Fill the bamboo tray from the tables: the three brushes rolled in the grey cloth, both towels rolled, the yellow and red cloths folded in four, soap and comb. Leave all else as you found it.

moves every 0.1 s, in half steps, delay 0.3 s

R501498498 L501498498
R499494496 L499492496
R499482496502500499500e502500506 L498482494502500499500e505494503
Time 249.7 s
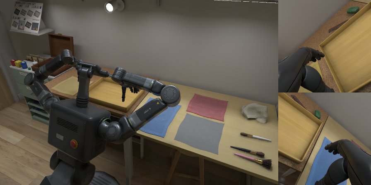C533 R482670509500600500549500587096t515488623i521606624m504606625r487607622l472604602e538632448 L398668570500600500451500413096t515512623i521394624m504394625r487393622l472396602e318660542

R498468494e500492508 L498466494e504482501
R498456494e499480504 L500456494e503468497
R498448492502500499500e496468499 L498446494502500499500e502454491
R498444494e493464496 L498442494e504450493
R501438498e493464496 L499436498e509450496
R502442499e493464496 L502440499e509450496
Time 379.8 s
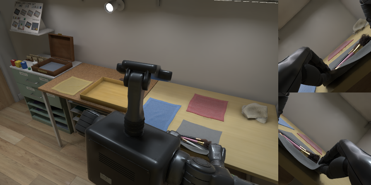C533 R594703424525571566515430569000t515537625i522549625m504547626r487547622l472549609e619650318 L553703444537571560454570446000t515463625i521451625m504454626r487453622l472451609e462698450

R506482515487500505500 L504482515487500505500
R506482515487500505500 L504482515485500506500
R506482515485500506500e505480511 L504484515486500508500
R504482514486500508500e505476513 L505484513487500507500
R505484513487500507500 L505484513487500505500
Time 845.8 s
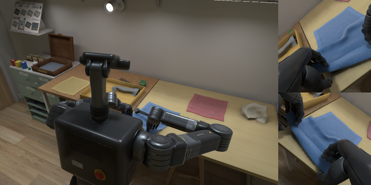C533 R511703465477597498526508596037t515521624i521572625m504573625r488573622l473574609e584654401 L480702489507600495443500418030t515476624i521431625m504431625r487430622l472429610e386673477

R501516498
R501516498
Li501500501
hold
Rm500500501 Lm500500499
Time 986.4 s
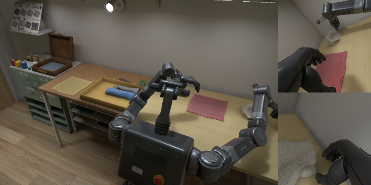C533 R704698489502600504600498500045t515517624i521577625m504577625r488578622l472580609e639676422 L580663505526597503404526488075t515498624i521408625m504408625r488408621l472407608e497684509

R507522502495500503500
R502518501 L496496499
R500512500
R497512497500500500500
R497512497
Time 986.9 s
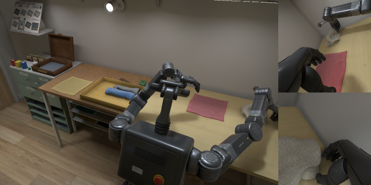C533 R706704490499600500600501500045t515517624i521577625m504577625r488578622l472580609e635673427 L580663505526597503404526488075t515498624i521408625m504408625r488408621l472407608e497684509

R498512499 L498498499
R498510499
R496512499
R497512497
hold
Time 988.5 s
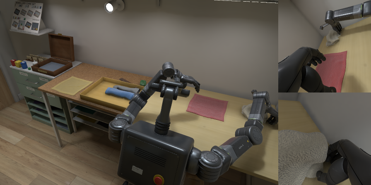C533 R705710489498600500600502500031t516523624i521569625m504569625r488570622l472571609e637679425 L580663505526597503404526488075t515498624i521408625m504408625r488408621l472407608e497684509

R486498495i500495500m500495500r500495500l500495500e504502493
R486498495t499503501i500495500m500495500r500495500l500495500
R486498495t499504500i500495500m500495500r500494500l500495500
Rt499505500i500494500m500495500r500494500l500495500
Rt500505500i500494500m500494500r500494500l500495500
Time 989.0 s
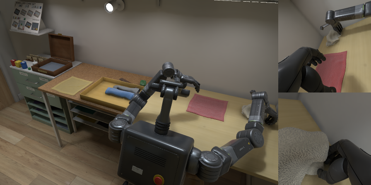C533 R702710488499600500600501500017t516529624i521562626m504561625r488562622l472563609e639681422 L580663505526597503404526488075t515498624i521408625m504408625r488408621l472407608e497684509

R496498499t500506500i500493500m500494500r500494500l500495500
Rt500507500i500491499m500494500r500494500l500495500
Rt500508499i500490498m500494499r500494500l500495500
Rt500505499i499492498m500498499r500495499l500495500
Rt501513496i499489496m500496498
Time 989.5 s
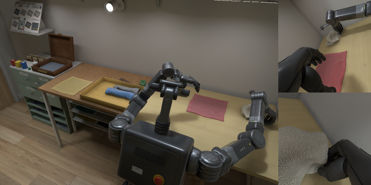C533 R701710488498600500600502500009t515532625i521558627m504554626r488554622l472556609e639682421 L580663505526597503404526488075t515498624i521408625m504408625r488408621l472407608e497684509

Rt501520493i498486495m501495497
Rt502524491i498484494m501494497
Rt502522492
Rm500495498
hold
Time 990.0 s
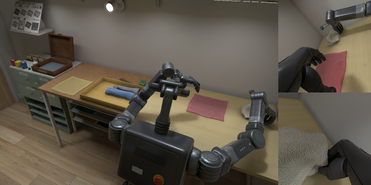C533 R701709488498600500600502500001t515536625i521554627m504549625r488547621l472549609e639682421 L580663505526597503404526488075t515498624i521408625m504408625r488408621l472407608e497684509

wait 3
R498500499
R498498499
hold
R498496499
hold
R497494497
R495490495
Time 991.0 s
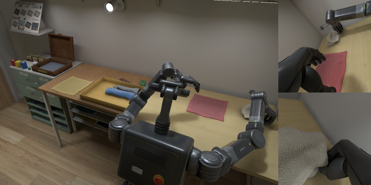C533 R701709488498600500600502500000t514537625i520554627m504548625r488547621l472549609e639682421 L580663505526597503404526488075t515498624i521408625m504408625r488408621l472407608e497684509

R489484490
R487480489
R487478489
R487476491
R487478489
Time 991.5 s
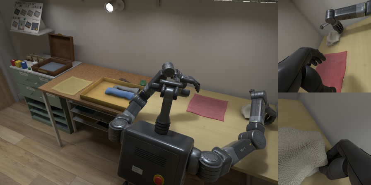C533 R700707487498600500600502500000t515538624i520554627m504547624r488547621l472549609e639682420 L580663505526597503404526488075t515498624i521408625m504408625r488408621l472407608e497684509

R487478489
R487480489
R487478491
R487478491
hold
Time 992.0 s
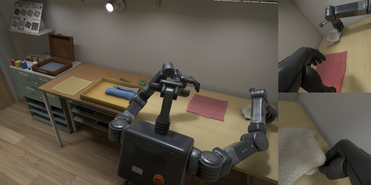C533 R697702485499600500600501500000t515538624i520554627m504546624r488547621l472549609e641682417 L580663505526597503404526488075t515498624i521408625m504408625r488408621l472407608e497684509

hold
hold
hold
R486480493503494495500
R476462488504490491500
R471452485505486488500
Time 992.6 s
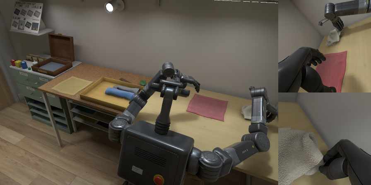C533 R696700484498600500600502500000t515538624i520554627m504546624r488547621l472549609e642681417 L580663505526597503404526488075t515498624i521408625m504408625r488408621l472407608e497684509

R470452487505486488500
R470454487505484486500
R472454487505484486500
R471454485503486489500
R472454487503486489500
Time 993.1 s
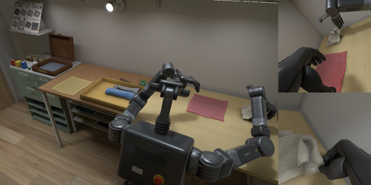C533 R691691482507600504599493509000t515538624i520554627m504546624r488547621l472549609e644683411 L580663505526597503404526489075t515498624i521408625m504408625r488408621l472407608e497684509

R472454487505486486500e509492479
R472452487505486486500e509492477
R468444488507484488500e508488482
R463438491507482488500
R461434492509482487500
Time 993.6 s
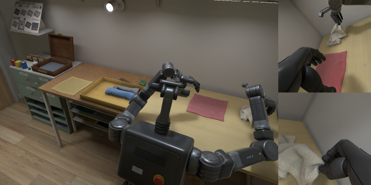C533 R685681479517598508596481521000t515538624i520554627m504546624r488547621l472549609e647683405 L580663505526597503404526488075t515498624i521408625m504408625r488408621l472407608e497684509

R461432492509480485500
R463432491509480485500
R463432493507482486500
R463432493507482488500
R461432492509480487500
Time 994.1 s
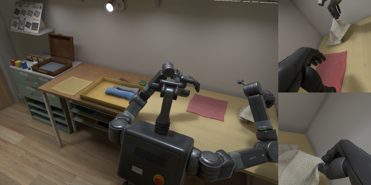C533 R677666477527595518589468534000t515539624i520555627m504545623r488547621l472549609e648679401 L580663505526597503404526488075t515498624i521408625m504408625r488408621l472407608e497684509

R463432491509480485500
R465436493509482485500e502480493
R476458496
R489482497
hold
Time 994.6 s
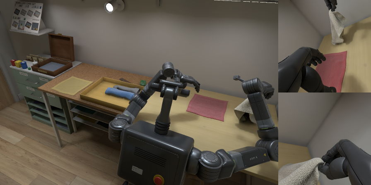C533 R667648476535589530576455546000t515539624i520555627m504545623r488547621l472549609e649674399 L580663505526597503404526488075t515498624i521408625m504408625r488408621l472407608e497684509

hold
hold
hold
hold
hold
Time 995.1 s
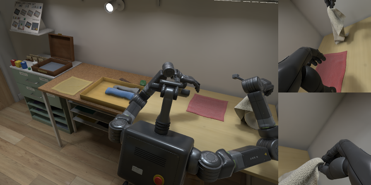C533 R667646476535588532575453546000t515539624i520555627m504545623r488547621l472549609e649673399 L580663505526597503404526488075t515498624i521408625m504408625r488408621l472407608e497684509

hold
hold
hold
hold
hold
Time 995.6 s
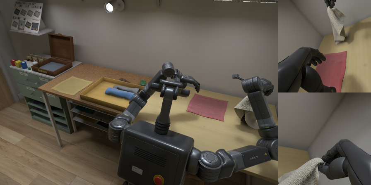C533 R666646476535588532575453546000t515539624i520555627m504545623r488547621l472549609e649673399 L580663505526597503404526488075t515498624i521408625m504408625r488408621l472407608e497684509

hold
hold
hold
hold
hold
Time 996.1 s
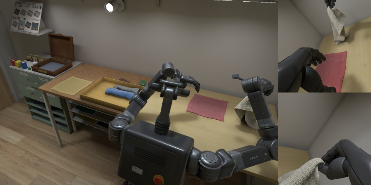C533 R666646476535588532575453546000t515539624i520555627m504545623r488547621l472549609e649673399 L580663505526597503404526488075t515498624i521408625m504408625r488408621l472407608e497684509

hold
R484478496503494495500 L487502491504498493500
R474458494506490492500 L477504483509494485500
R465444493510486489500 L470508481511492481500
R466446494508486490500 L470506481511492481500
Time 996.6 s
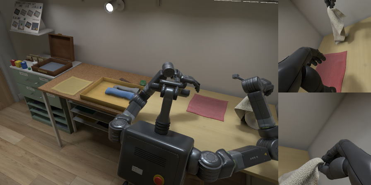C533 R666645476535588532575453547000t515539624i520555627m504545623r488547621l472549609e649673399 L580664505527596504405527488075t515498624i521408625m504408625r488408621l472407608e496684509

R467448494508488492500 L472508480511492481500
R467448494508488492500 L472508480511492481500
R466448494508488492500 L472510480511492481500
R466448494508486490500 L472508480510492481500
R467448494508486490500 L472510480510492481500
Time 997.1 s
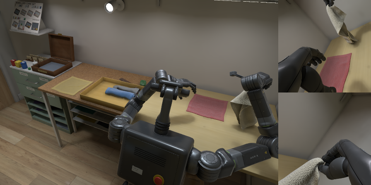C533 R659634475538583541566445551000t516539624i520555627m504545623r488547621l472549609e648669400 L574665501541590514411543486075t515498624i521408625m504408625r488408621l472407608e489692509

R499504504498502501500 L497500503500500500500
hold
hold
R496492499502500499500
hold
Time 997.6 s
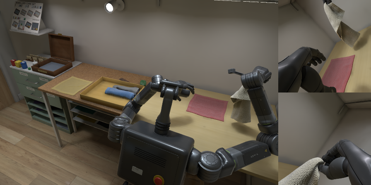C533 R655627474539580546561441553000t516539624i520555627m504545623r488547621l472549609e648666402 L572665499547586520415550486075t515498624i521408625m504408625r488408621l472407608e485698508

L498496499500500500500
L498492494
L499488490
L502484485
hold
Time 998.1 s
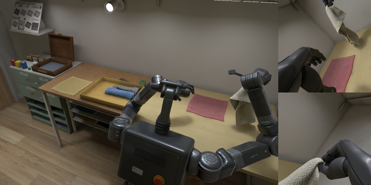C533 R656628475539580545561441552000t516539624i520555627m504545623r488547621l472549609e648667402 L572665499547586520415550485075t515498624i521408625m504408625r488408621l472407608e485698508

hold
hold
hold
hold
L498498499
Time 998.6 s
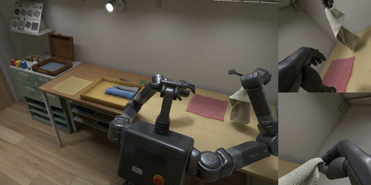C533 R656628475539580545562441552000t516539624i520555627m504545623r488547621l472549609e648667402 L572663497547586520415550486075t515498624i521408625m504408625r488408621l472407608e487695509

hold
hold
hold
hold
hold
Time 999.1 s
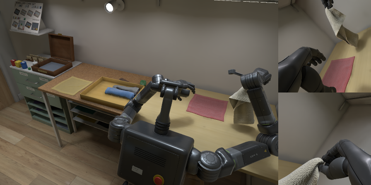C533 R656628475539580545561441552000t516539624i520555627m504545623r488547621l472549609e648667402 L572664497547586520415550485075t515498624i521408625m504408625r488408621l472407608e487695509

hold
hold
hold
hold
hold
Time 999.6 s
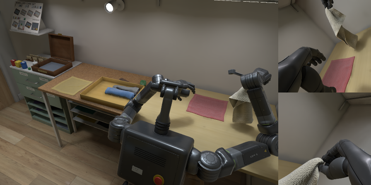C533 R656628475539580545561441552000t516539624i520555627m504545623r488547621l472549609e648667402 L572664497547586520415550485075t515498624i521408625m504408625r488408621l472407608e487695509

hold
hold
hold
hold
R497494497 L498496499
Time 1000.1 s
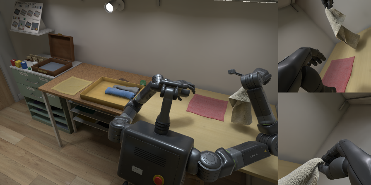C533 R656628475539580545561441552000t516539624i520555627m504545623r488547621l472549609e648667402 L572664497547586520415550485075t515498624i521408625m504408625r488408621l472407608e487695509

R495484495e494496508 L497484497e495488497
R494466491502500499500e488484511 L495468495502500499500e489470490
R492450492e482470509 L494450493e481452482
R492440492e478460504 L494442493502500499500e478444479
R495434495e477452506 L495436497e480438478
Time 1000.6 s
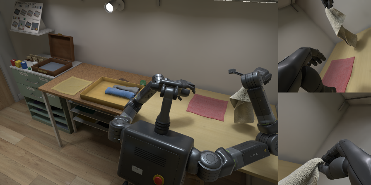C533 R656626474539580546562441552000t516539624i520555627m504545623r488547621l472549609e648667402 L573662497547586520415550486075t515498624i521408625m504408625r488408621l472407608e487695509

R498440501499500498500e478454504 L498442499e482442480
R499450502e481458499 L499450502e482448480
R499456502e483462496 L498456501e482454478
R498456501e482462494 L498456501e482454478
R498452501e483458496 L498454499e482452478
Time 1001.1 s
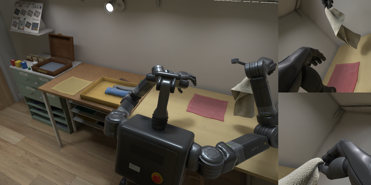C533 R655611473539580546561440552000t516539624i520555627m504545623r488547621l472549609e642654403 L572646496547586521415551486075t515498624i521408625m504408625r488408621l472407608e482677503

R498452501e483458496 L498454501e484450479
R498454501e481460499 L498456501e487452481
R497458503e482462501 L499458502e487454481
R499460504e482462501 L499458502e489454480
R499464504e482466501 L499462502e487458481
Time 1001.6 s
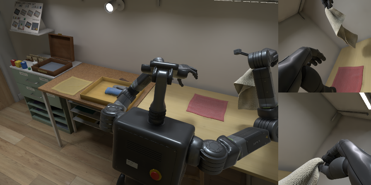C533 R655600473539580546561440552000t516539624i520555627m504545623r488547621l472549609e637643402 L572635496547586521415550486075t515498624i521408625m504408625r488408621l472407608e479664498

R501474504498500501500e482476501 L499474502498500501500e487466481
R499488504e484490508 L499490502e491482488
R499498502e490502509 L499500502
hold
hold
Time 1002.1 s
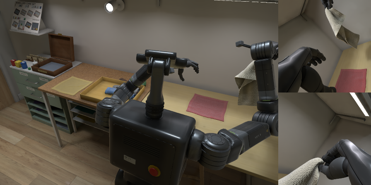C533 R656592474539580545561441552000t516539624i520555627m504545623r488547621l472549609e633636403 L572628497547586520415550486075t515498624i521408625m504408625r488408621l472407608e475655494

hold
hold
hold
hold
hold
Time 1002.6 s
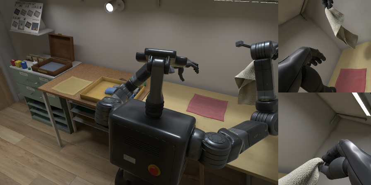C533 R656593475539580545561441552000t516539624i520555627m504545623r488547621l472549609e632637403 L572629497547586520415550486075t515498624i521408625m504408625r488408621l472407608e475655494

hold
L498496499
hold
hold
hold
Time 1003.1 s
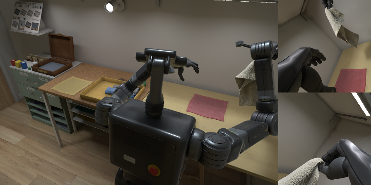C533 R656593475539580545561441552000t516539624i520555627m504545623r488547621l472549609e632637403 L572629497547586520415550486075t515498624i521408625m504408625r488408621l472407608e475655494

hold
hold
hold
hold
hold
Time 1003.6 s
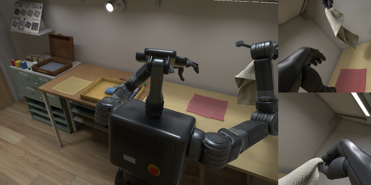C533 R656593475539580545561441552000t516539624i520555627m504545623r488547621l472549609e632637403 L572629497547586520415550486075t515498624i521408625m504408625r488408621l472407608e475655494

hold
hold
hold
hold
hold
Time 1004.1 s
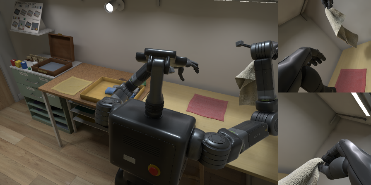C533 R656593475539580545561441552000t516539624i520555627m504545623r488547621l472549609e632637403 L572629497547586520415550486075t515498624i521408625m504408625r488408621l472407608e475655494

hold
hold
hold
hold
hold
